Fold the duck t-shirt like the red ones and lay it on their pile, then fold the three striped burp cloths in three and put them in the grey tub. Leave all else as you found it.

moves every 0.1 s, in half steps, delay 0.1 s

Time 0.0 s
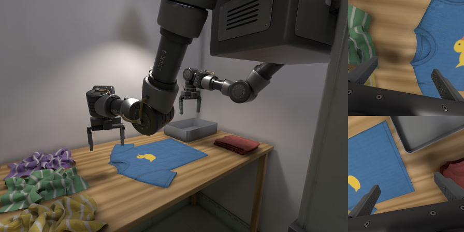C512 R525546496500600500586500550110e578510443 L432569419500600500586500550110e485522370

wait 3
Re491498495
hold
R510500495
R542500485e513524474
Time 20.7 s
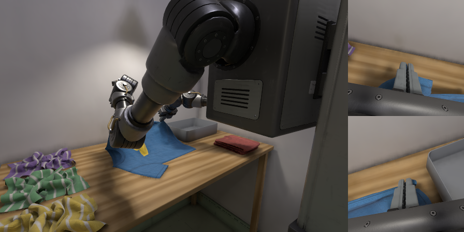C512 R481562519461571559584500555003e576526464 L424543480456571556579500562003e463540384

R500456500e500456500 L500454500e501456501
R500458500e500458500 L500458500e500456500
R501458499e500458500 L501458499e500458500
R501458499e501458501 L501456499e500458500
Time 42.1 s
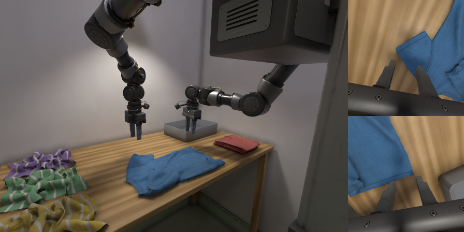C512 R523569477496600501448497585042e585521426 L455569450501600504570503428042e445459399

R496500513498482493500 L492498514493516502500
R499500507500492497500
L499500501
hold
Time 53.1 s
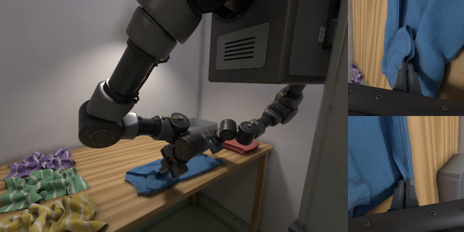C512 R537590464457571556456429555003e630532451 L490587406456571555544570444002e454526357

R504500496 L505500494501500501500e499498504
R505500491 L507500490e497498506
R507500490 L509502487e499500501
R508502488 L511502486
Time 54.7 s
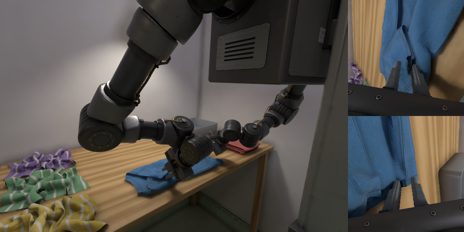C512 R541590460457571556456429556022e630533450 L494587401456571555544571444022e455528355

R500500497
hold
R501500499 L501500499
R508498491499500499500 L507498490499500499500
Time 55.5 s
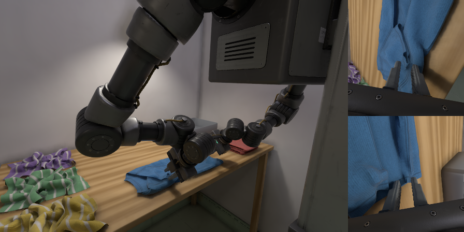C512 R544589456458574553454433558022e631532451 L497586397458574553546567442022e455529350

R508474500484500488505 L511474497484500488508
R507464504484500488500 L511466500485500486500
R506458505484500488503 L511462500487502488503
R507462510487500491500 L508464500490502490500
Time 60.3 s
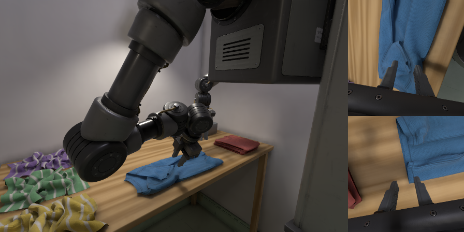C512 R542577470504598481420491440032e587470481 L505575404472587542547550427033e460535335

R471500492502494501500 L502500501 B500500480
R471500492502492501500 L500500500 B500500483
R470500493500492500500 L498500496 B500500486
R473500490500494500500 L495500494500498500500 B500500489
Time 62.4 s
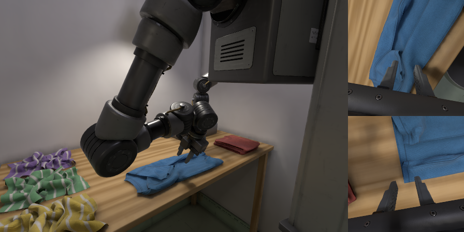C512 R538578469503598482422491438035e585472474 L511575409474588539570545445033e464537343

R501502498502500501500 L523500516505468486500
R501504498 L525500517505468486500
R501504498502500501500 L526500518505470486500
R498504499502500501503 L529500521506470487500
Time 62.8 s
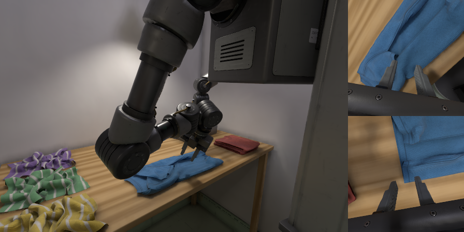C512 R538578469503599484422492438035e585472474 L516575413473589536585540465036e470541347

R498504499502500501500 L529500521506468487503
R500504500503500500504 L530498524505468486500
R501504498 L530500524504470488500
R501504498502500501500 L533500523504470488500
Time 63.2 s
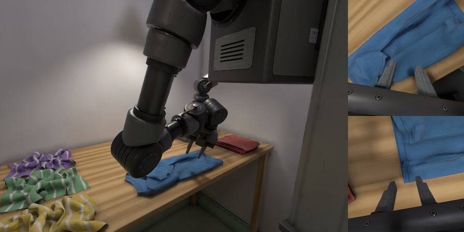C512 R538579469503599485422493438039e585472474 L522575418474591533594531488039e478543352

R501504498 L533500523506468487500
R498504499503502502500 L535502527508468489500
R498504499 L538506529507468490503
R498504499503500502503 L541508532505468489504
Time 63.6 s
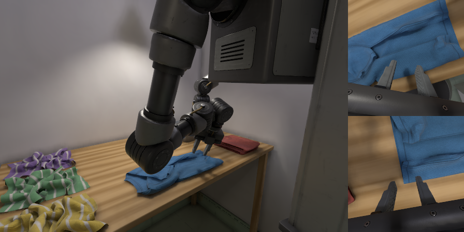C512 R538580468501599487422493438039e585473474 L529575423474591531596524512039e485544358

R500506500503500502500 L547512533505468489500
R500506500503500502504 L549514537507468490500
R498506499503500502500 L553516540507468490500
R498506499 L556518542506468492500
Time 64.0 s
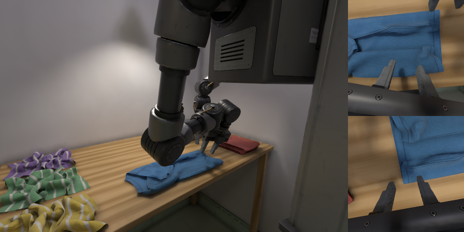C512 R538581468500599489422493438044e586474474 L539578431473592529592516536043e493544368

R498508499503500502500 L558520543507468490500
R498508499 L558520543507470490503
R498506499502500501500 L549516535506476492500
R498504499502500501500 L536512525505482493500
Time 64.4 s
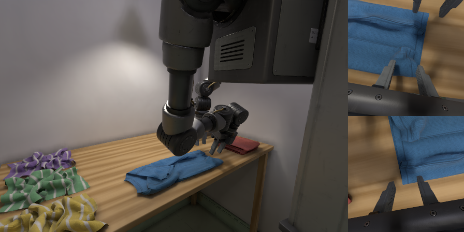C512 R537583468499600491422493438044e586475474 L552582440472592527582508557043e503541379

L518506513502490497500
hold
hold
hold
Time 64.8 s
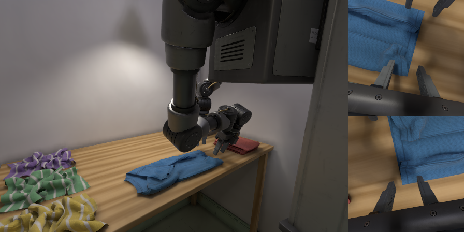C512 R537584468498600491422493438044e586475474 L555584443472593526578506562046e508539383

hold
hold
R500506500 L499506502
R500514500 L499512502
R498522499 L498518503
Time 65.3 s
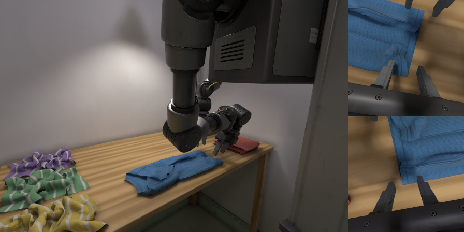C512 R537584468498600491422493438044e586476474 L555584443473593526578505562046e508539383

R497526500 L499524504499500502500
R497528500 L499528504
R500528500 L500526503499500502500
R500528500 L499526502
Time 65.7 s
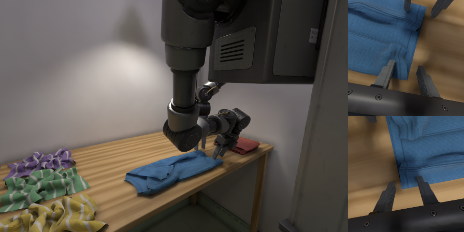C512 R537590468498600491422493438044e585480472 L555590444472592526578507562046e508539383

R500528500 L500526500
R500522500 L500522500
R500516500502500501496 L500514500500500500494
R498508499 L500508500
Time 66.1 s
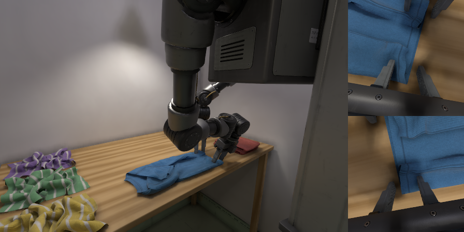C512 R537595468498600491422493438044e584484470 L554595444471592525578507562046e508539384

R498506499500500500490 L498506499500500500489
R498506499 L497506498
R498506499498500499491 L497506498498502499490
R497506498 L497506498498500499490
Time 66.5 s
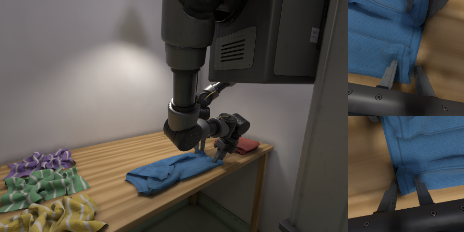C512 R536595467497600491422493438028e584485469 L554595443471592525578508562029e508539384

R500506500501502498496 L497506498501500498496
R498506499 L497506498
R498506499501500498493 L496506499498500499493
L494506498498500499500
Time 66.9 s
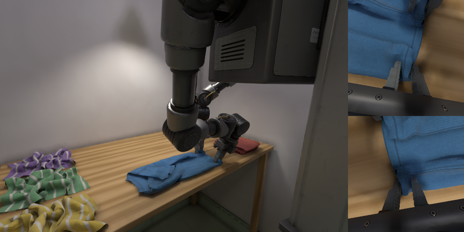C512 R535595467497600491422493438016e583485469 L554595443471592526578507562017e507539383

R500508500500500500494 L497508498500500500494
R500508497 L495508497500500500500
R501508498500500497496 L496508499500500500496
R498508499500500497500 L494508498
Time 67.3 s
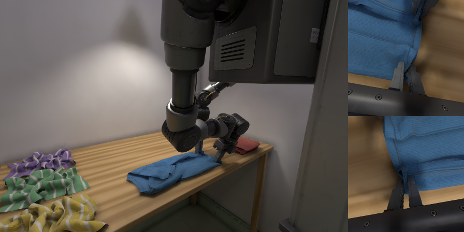C512 R535595466497600492422492438007e583485469 L553594443471592526578507562006e507539383

R497508498 L495508497498500499500
R498508496 L493508495
R498508496
hold
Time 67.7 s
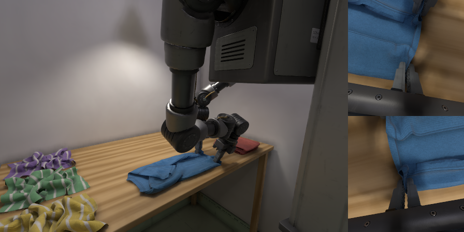C512 R535595466498600492422493438007e582485468 L553594442472592526578507562006e506540382

L494508498
hold
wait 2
R498494496 L494496498501500498500
R496480495 L494480498
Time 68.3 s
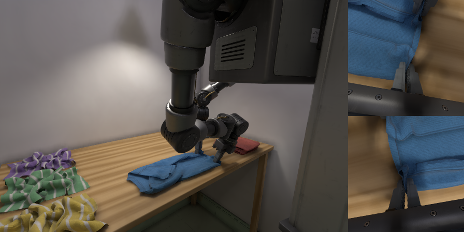C512 R535595466498600492422493438006e582485468 L553594442472592526578507562005e506540382

R492462497501500498500 L492462497502500497500
R490450493 L490450493505500493500
R488444489501500498500 L490446490505500493500
R485448487 L488448489505500493500
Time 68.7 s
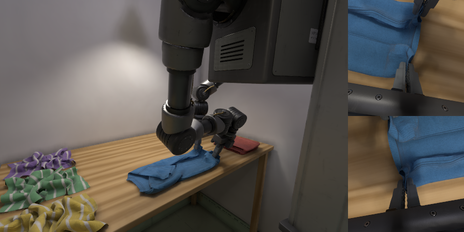C512 R533588465498600492422494438006e582480470 L551587442475593528578503562005e503541380

R480450483 L482450487505500496500
R477452484 L477454484505500496500
R472454480499500502500e478466497 L472456480503500495500
R469456478 L467458477503500495500
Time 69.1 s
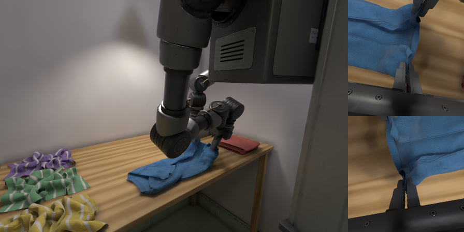C512 R528576461499600492422494438006e580472471 L547575438479593531578497562005e498542376

R467462474499500502500 L466462476503500495500e479508468
R465466473497500500500 L465466473503500495500e478508465
R462468473495500504500 L464468472503500495500e474506464
R462472473495500507500 L462470473505500496500e470504466
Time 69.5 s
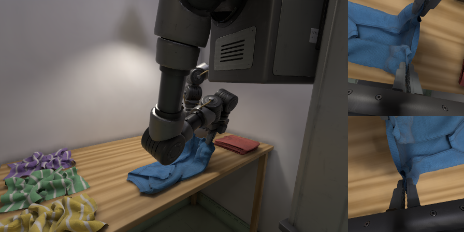C512 R521568456497600491422492438006e575467469 L539567433483593534578492562005e493543369

R462476471495500507500 L461476472505500496500
R459478468495500507500 L459478468505498493500
R457482467495500507500 L457484467505498493500
R457488467495500507500 L457490467505500496500
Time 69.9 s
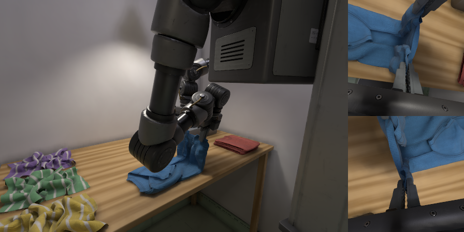C512 R513562450492599487422486439006e572464467 L531561426487592537578486562005e487544360

R457494467497500505500 L456494469505500496500
R456496469497500505500 L456496469503500495500
R455498466497500505500 L454498468502500497500
R457500467497500505500 L457500467502500497500
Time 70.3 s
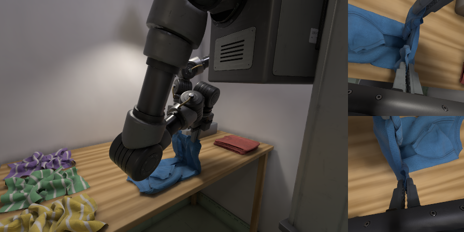C512 R503561443489598485423482439006e566465462 L521560419490591540577482561005e478543349

R464500472 L465500473
R474498482499500502500 L475500480501500498500
R487498491499500502500 L487500491
L497500498
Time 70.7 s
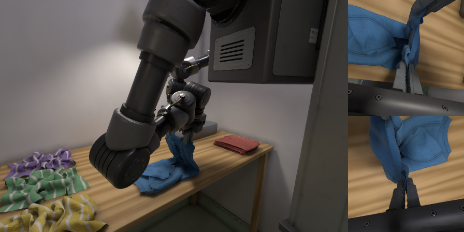C512 R496561437487598483423480439006e561467457 L514560414492591541577479561005e471541339

hold
hold
hold
R500500500
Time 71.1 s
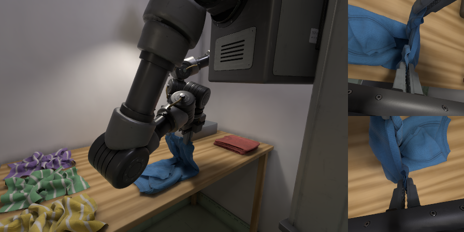C512 R496561437487598483423479439006e561467457 L514560414492591541577480561005e471541338

R502500501 L502500501 B500500501
R503500502 B500500503
R503500502 B500500505
R503500502500502500500 L502500501500502500500 B500500506
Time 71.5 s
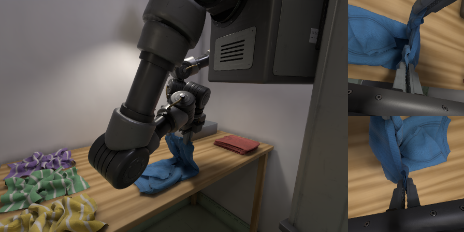C512 R496561437487598483424479439006e561467457 L514560414491591541577480561005e471541338

R505500503 L503500502 B500500507
R508500506500502500500 L506500505500502500500 B500500509
R509500509500502500500 L508500506500502500500 B500500510
R510500510500504500500 L508500509500504500500 B500500511
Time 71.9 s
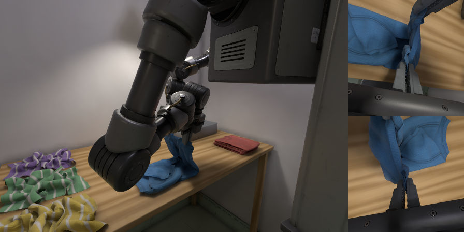C512 R495561436487598483424479438006e559467458 L513560413491591541576480562005e472541337

R512500511500504500500 L508500509501504498500 B500500512
R514500511500504500500 L508500509501504498500 B500500514
R514500511500504500500 L511500509500504500500 B500500515
R514500514500506500500 L512500510500506500500 B500500516
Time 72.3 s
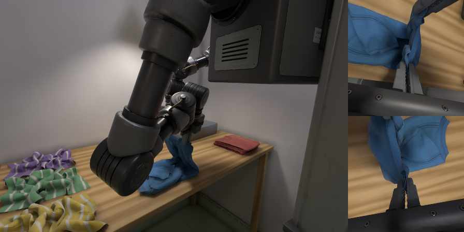C512 R494561436487598483425479438006e558467460 L513560413491591541575479562005e474542334

R517500517500506500500 L514500514500506500500 B500500516
R521500518500506500500 L514498514500506500500 B500500517
R521498518500506500500 L514498515502508501500 B500500519
R521498519500506500500 L516500515501508501500 B500500520
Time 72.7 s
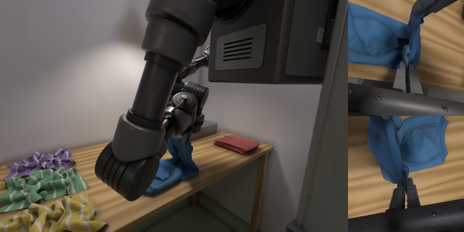C512 R494561435487598483425479437006e556467463 L512560412491591541575479563005e478543332

R522500520500508500500 L516500515500508500500 B500500521
R523500522500508500500 L517500516500508500500 B500500521
R524500524499508499500 L519500518500508500500 B500500522
R525500526499508499500 L520500520500508500500 B500500522
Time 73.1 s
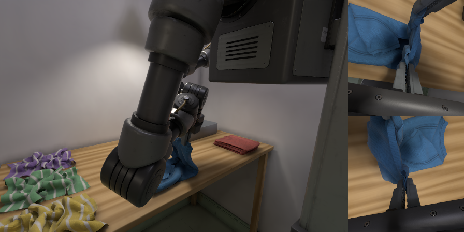C512 R493561435488598483426479437006e554467467 L512560412490591541575479563005e481544329

R526500525500510500500 L518500519500508500500 B500500523
R527500524500510500500 L521498519500508500500 B500500524
R527500524500508500500e526494525 L520498520500510500500 B500500524
R528500526500508500500 L520500520500510500500 B500500524
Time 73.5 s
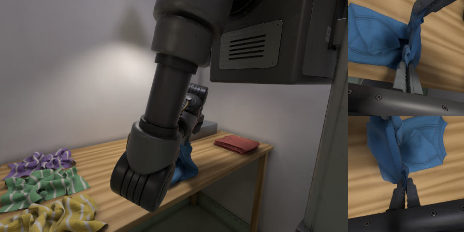C512 R493561434488598482425479437006e551467471 L512560412490591541574480564005e487545327

R529500528500510500500 L521500519500510500500 B500500524
R530500527500510500500 L522500521500510500500 B500500525
R531500527500510500500 L521500521500510500500 B500500525
R530500527500510500500 L523500521502508499500 B500500524
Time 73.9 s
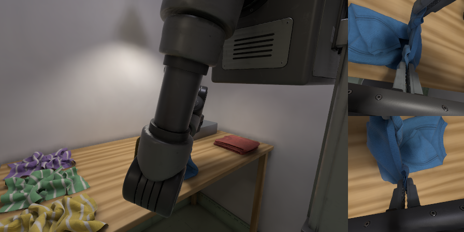C512 R493561434488598482426479436006e549467475 L511560412490591541574480564005e492546325

R530500528500510500500 L522500521500510500500 B500500524
R529500529500510500500 L522500521500510500500 B500500525
R529500529500510500500 L521498522500510500500 B500500524
R529500527500510500500 L523500521500510500500 B500500524
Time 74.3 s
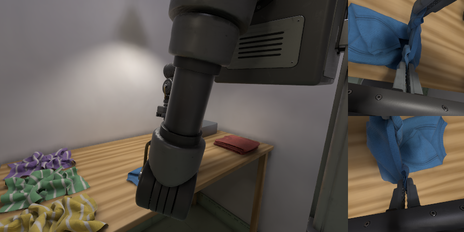C512 R493561434487598482426479436006e546467479 L511560411490591541574479564005e498547323

R530500526500508500500 L522500522500510500500 B500500524
R529500527500508500500 L521500520500510500500 B500500523
R529500527499510498500 L521498521500510500500 B500500522
R528500526500510500500 L519498519502508499500 B500500522
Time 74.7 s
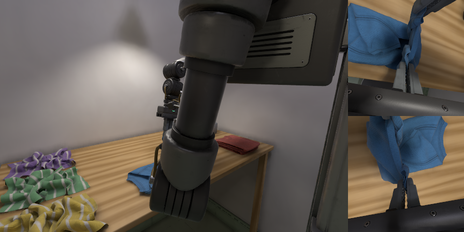C512 R493561434487598482426479436006e543467483 L512560412490591541575480563005e504547322

R527500527500510500500e527496522 L519500520502508499500 B500500521
R528500524500508500500e527492523 L520500519500508500500 B500500520
R526498523500508500500 L519500517500510500500 B500500519
R525498522500508500500 L518500516500508500500 B500500519
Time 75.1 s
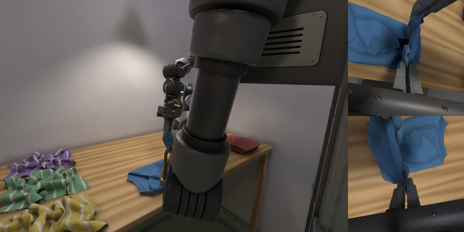C512 R493561435488598482426479437006e541466486 L512560412490591541575479563005e509547321

R522500521500508500500 L518500516500508500500 B500500518
R522500521500508500500 L516498517500508500500 B500500517
R522500521500508500500 L515500516500508500500 B500500516
R521500520500506500500 L516500513500506500500 B500500515
